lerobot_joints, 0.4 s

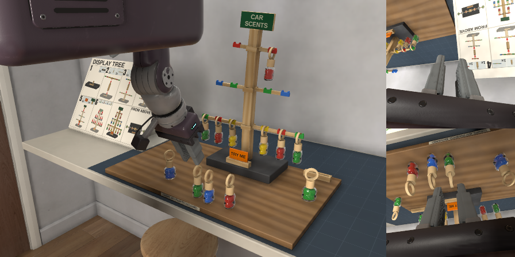R joints -47 54 54 81 38 -37 11, 349 2 128, 50 0 -87, 0 100 0, 23. L joints 39 42 12 106 -104 -29 41, 453 380 329, 44 -24 -87, 48 88 0, 21. Torso joints 981. Base. Camera -196 -438 432, 74 59 -32, 62 -78 -1
{"right_j1.pos": -46.9, "right_j2.pos": 54.2, "right_j3.pos": 53.7, "right_j4.pos": 81.3, "right_j5.pos": 37.5, "right_j6.pos": -36.8, "right_j7.pos": 11.2, "right_grip.pos": 25, "left_j1.pos": 39.5, "left_j2.pos": 42.2, "left_j3.pos": 12.3, "left_j4.pos": 105.6, "left_j5.pos": -104.1, "left_j6.pos": -28.5, "left_j7.pos": 40.8, "left_grip.pos": 23, "t1.pos": 981.3, "forward.pos": 0.0, "left.pos": 0.0, "turn_left.pos": 0.0}

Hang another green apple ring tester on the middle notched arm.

{"right_j1.pos": -47.1, "right_j2.pos": 55.1, "right_j3.pos": 53.7, "right_j4.pos": 80.6, "right_j5.pos": 37.3, "right_j6.pos": -36.7, "right_j7.pos": 11.5, "right_grip.pos": 25, "left_j1.pos": 39.6, "left_j2.pos": 42.2, "left_j3.pos": 12.3, "left_j4.pos": 105.6, "left_j5.pos": -104.1, "left_j6.pos": -28.6, "left_j7.pos": 40.7, "left_grip.pos": 23, "t1.pos": 981.2, "forward.pos": -0.1, "left.pos": 0.1, "turn_left.pos": 0.0}
